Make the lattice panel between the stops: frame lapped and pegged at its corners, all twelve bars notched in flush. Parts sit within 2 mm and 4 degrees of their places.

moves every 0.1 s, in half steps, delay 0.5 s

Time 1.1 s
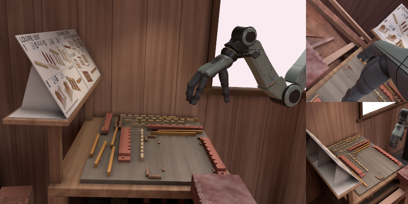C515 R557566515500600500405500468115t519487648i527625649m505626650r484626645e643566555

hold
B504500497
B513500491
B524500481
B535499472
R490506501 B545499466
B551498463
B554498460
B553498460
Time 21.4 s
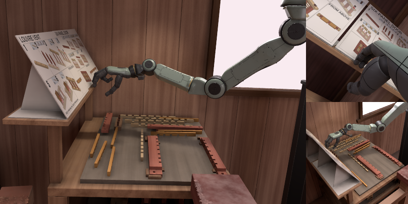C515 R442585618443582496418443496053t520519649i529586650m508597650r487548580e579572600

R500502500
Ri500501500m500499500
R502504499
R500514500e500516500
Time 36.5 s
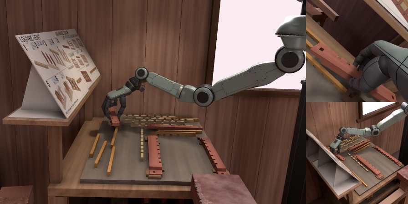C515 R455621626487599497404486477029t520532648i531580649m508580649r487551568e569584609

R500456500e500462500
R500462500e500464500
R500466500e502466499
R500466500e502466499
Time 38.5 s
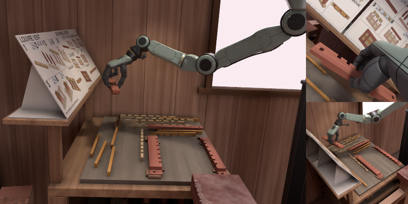C515 R455580626487599497404486478029t520532648i531580649m508580649r487552567e569546609

R502466499e502468499
R502462499e502464499
R500460500e500460500
R499460498e500460500
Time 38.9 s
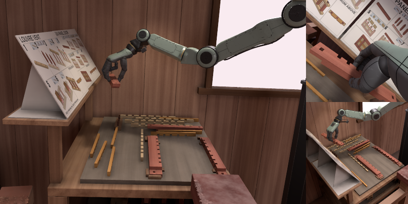C515 R455572626487599497404486478029t520532648i531580649m508580649r487552567e569537609

R499466498e502464499
R500472500e502466499
R500480500e502476499
Re502488499
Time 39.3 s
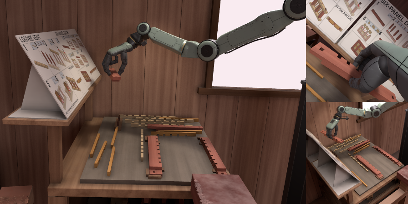C515 R455563626487599497404486478029t520532648i531580649m508580649r487552567e569530609

R502498499
hold
hold
hold
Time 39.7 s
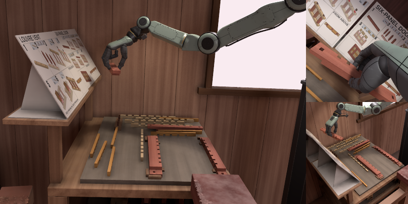C515 R455557626487599497404486477029t520532648i531580649m508580649r487552567e569521609

R518508496501492502500
R540522492500482500500
R560536490500474500500
R569542486498470501500
R578550486497466499500
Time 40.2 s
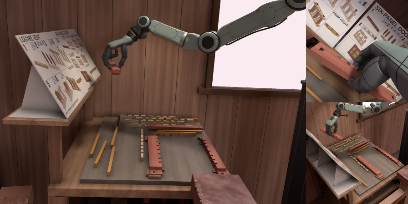C515 R455557626487599497404486477029t520532648i531580649m508580649r487552567e570520609

R581552482499464498500
R583554482499462498500
R583552482499462498500
R581552484499462498500
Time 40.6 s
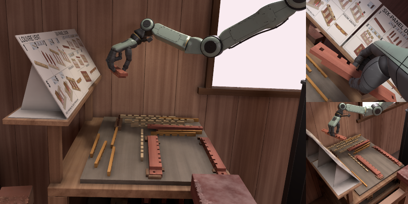C515 R465562624487599495408486463029t520532648i531580649m508580649r487552567e577530610

R581552484497462497500
R581552484497464497500
R581552484499464498500
R583554482499462498500
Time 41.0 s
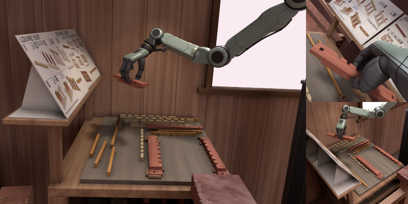C515 R480573621488599492419486442029t520532648i531580649m508580649r487552567e584537610

R583552482499462496500
R583552482499462496500
R581554482499462498500
R581554482499464498500
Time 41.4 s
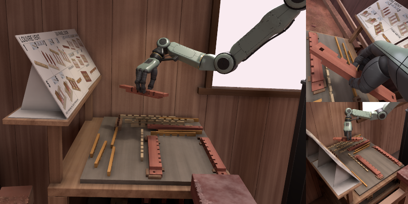C515 R501586617492599488441486421029t520532648i531580649m508580649r487552567e594546609

R581554482499464498500
R579562483501464497500
R571572486501468497500
R555582487499474498500
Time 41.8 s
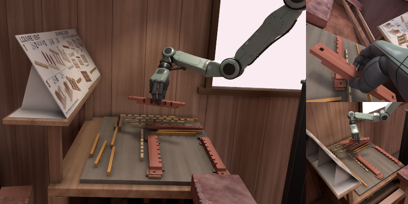C515 R519598613497599486466486407029t520532648i531580649m508580649r487552567e601551607

R539584491499482498500
R522570497501490497500
R510550499
R502524499
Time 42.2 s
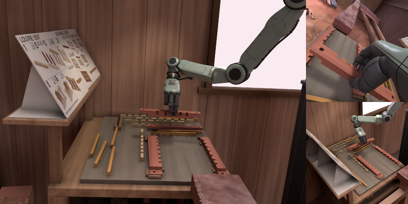C515 R537611610501599486492486401029t520532648i531580649m508580649r487552567e608556604

hold
R500498500
hold
R500500500
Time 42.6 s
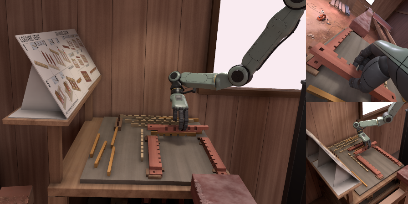C515 R544628608504599486503486401029t520532648i531580649m508580649r487552567e607556603

R501506497503500501500
R503512497506500504500
R501514497
R499514498
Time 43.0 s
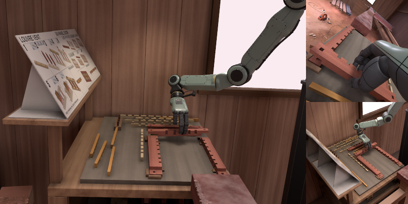C515 R544630608504599486503486401029t520532648i531580649m508580649r487552567e607556603

R497510499
R494506502
R496502501
R501504497501500502500
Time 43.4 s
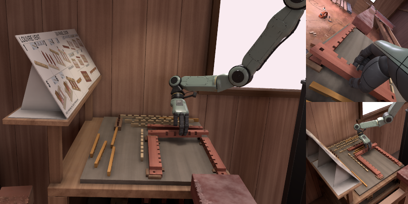C515 R545632608502599489503489401029t520532648i531580649m508580649r487552567e608557602

R502506495499500504500
R502506495499500504500
hold
hold
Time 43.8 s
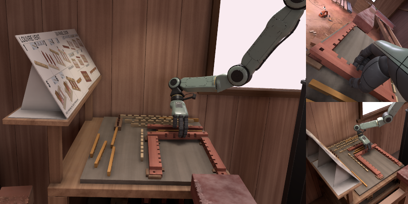C515 R544635608502599489504489401029t520532648i531580649m508580649r487552567e607556603

hold
R500504500501500502500
R502508499
R502506499
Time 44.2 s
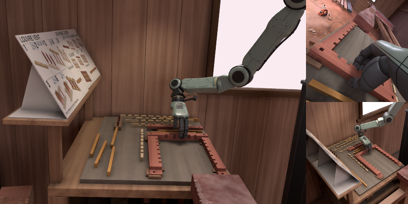C515 R544636607500599489504489401029t520531648i531579649m508580649r487552567e609557602

R500504500t502525492i499488497m499489496
Rt500509498i500496499m500496499
Rt500499500i500501500m501500500
Rm500501500
Ri500501500
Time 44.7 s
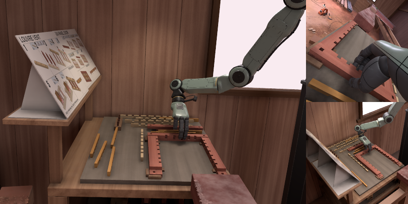C515 R544637607499599489504489401029t520532648i531580649m508580649r487552567e609557602

Rt500500499i500501500m500501500
Rt500498500i500503500m500503500
Rt500495500i500505500m500506500r500499503
Rm500504500r500499506
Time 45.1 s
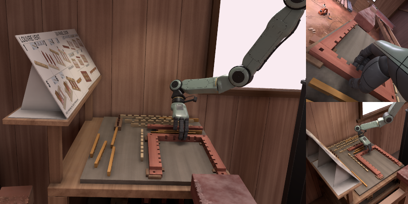C515 R544637607499599489504489401033t520529649i531581650m509581650r487552567e609557602

Rt500498500r500499506
R500496500r500499507
R500470500r500499506
R499446503500502500500r500498505
R492452507500514500500
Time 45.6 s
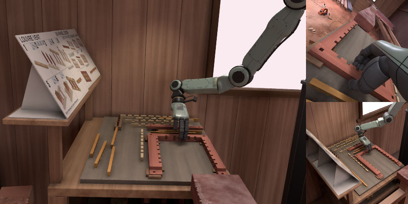C515 R544637607499599489504489401041t520526648i531585650m508586650r487551569e609557602

R483470512500528500500t500501500i500499500m500498500
R476484517500536500500t500505500i500496500m500495500
R475488519500536500500t500508500i500492500m500492500
R476488517502536499500t500510500i500490500m500495500
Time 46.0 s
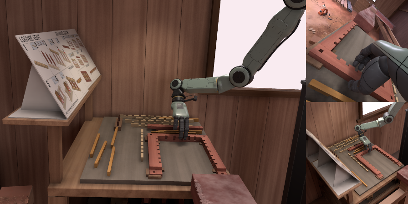C515 R544633607499599489504489401043t520525648i531587650m508586650r487549578e611558601

R478488516502536499500t499503500i500496500m500495500
R478488516501536502500t499502500i500497500m500496500
R478488516501536502500t500499500i499500500m499500500
R478488516502536499500t501507498i499496499m500497498r500500499
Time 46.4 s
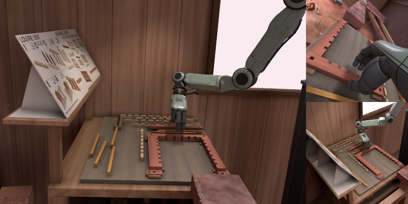C515 R540627610497599490482489402037t520528648i531584650m508583650r487548579e614560601

R476488517502536499500t500500501i500499500m500499500r500500501
R476488517502536499500t500499500i500501500m500501500
R476490517502536499500t500508498i500497499m500496499r500501499
R478490516502536499500t500501500i500500501m500500501r500501500
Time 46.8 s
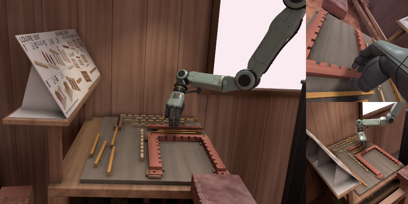C515 R535624613495600492459490409025t519533648i531577650m508577650r487548579e617561600

R478488516503536501500t500504500i500499500m500498500r500500499
R476488517501536502500t501510498i499495499m500495499r500500497
R476488515500534500500t500498501i500499500m500501500r500500501
R476488517502534499500i500502501
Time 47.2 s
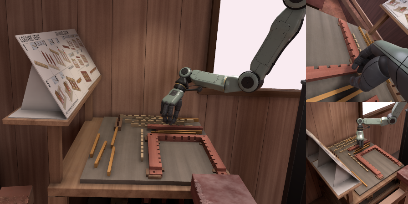C515 R530622617494600494435492424022t520535648i531576650m508576649r487548580e620562598

R476490517502536499500i501504501
R476490517502536499500
R476488517502536499500
R476488517500536500500
